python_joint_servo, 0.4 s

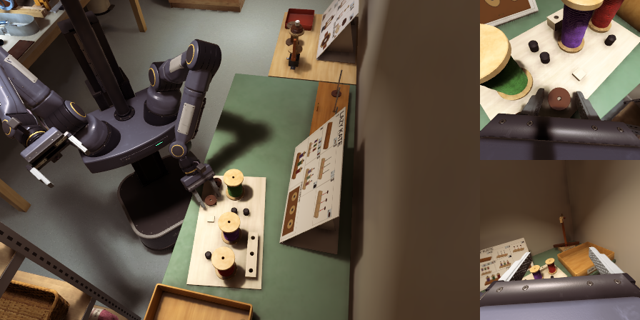R joints 2 -22 -6 135 115 25 42, 432 -220 399, 94 32 -7, 32 -94 -9, 110. L joints -2 49 15 117 58 -44 124, 524 109 31, 63 6 -77, 10 -99 0, 60. Torso joints 494. Camera 1125 -69 1089, -52 28 -81, 54 84 -6
right.servo_j([0.028, -0.381, -0.098, 2.353, 2.007, 0.436, 0.732])
right.gripper.move(0.110)
left.servo_j([-0.043, 0.859, 0.263, 2.035, 1.007, -0.760, 2.168])
left.gripper.move(0.060)
torso.move(0.494)

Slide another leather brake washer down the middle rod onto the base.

left.servo_j([-0.043, 0.860, 0.263, 2.037, 1.006, -0.762, 2.170])
left.gripper.move(0.033)
